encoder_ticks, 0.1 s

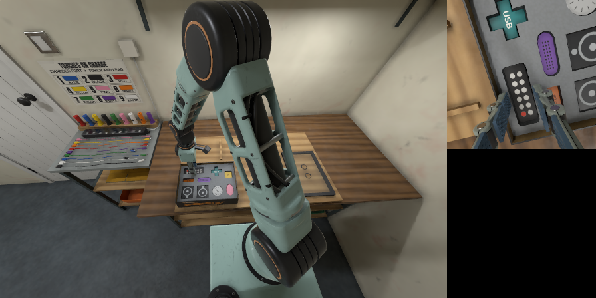R joints -29 33 7 115 -7 32 -50, 391 249 94, 0 1 -100, -100 0 0, 38. Torso joints 394. Base. Camera -4 130 724, 62 -4 -78, -7 -100 0
1723,2422,2128,3361,1972,2408,1481,38,394,0,0,2048

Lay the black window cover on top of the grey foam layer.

1729,2396,2133,3363,1976,2433,1476,38,394,0,0,2048
